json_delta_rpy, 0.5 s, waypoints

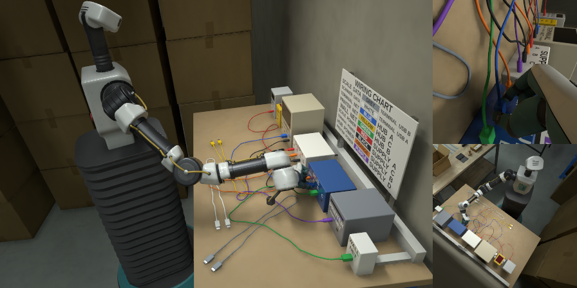R 594 -481 886, 75 -15 -64, 16 99 -5, 2, tips 17 36 124, 16 61 126, 7 45 63, -10 43 55, -22 42 50. Base. Camera 22 -1197 1658, 25 81 -53, 93 -36 -10

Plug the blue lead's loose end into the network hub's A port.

{"arm": {"position": {"x": 6.8, "y": -3.1, "z": 1.6}, "rotation": {"roll": -0.4, "pitch": -0.4, "yaw": 0.0}, "grip": 0.00, "thumb": {"thumb_x": 2.7, "thumb_y": 33.6, "thumb_z": -17.2}, "index": {"index_x": 7.0, "index_y": -36.7, "index_z": -19.9}, "middle": {"middle_x": -0.1, "middle_y": -0.3, "middle_z": -0.5}, "ring": {"ring_x": -0.1, "ring_y": 0.0, "ring_z": 0.0}, "little": {"little_x": 1.0, "little_y": 0.5, "little_z": 0.2}}, "base": {"forward": 0.1, "left": -0.1, "turn_left": 0.0}}
